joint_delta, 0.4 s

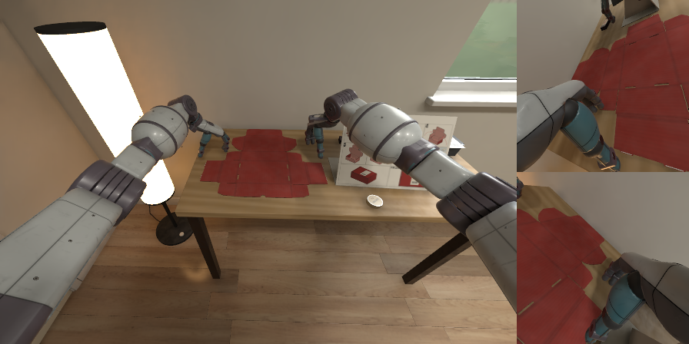R joints 91 34 -59 68 53 -69 19, 942 -250 886, -11 -7 -99, 98 16 -12, 104, tips 22 -10 153, 30 115 155, 6 113 154. L joints 91 17 -41 36 66 -71 -53, 983 211 834, -3 12 -99, -55 83 12, 105, tips 21 11 152, 30 -114 155, 6 -114 154. Torso joints 450. Base. Head 0 43. Camera 215 0 1412, 73 0 -68, 0 -100 0

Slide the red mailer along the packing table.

R479478490452485550482470t500515500i500482500m500482500 L498503500508499501504468t500483501i500518500m500518500 B500500500 E500500
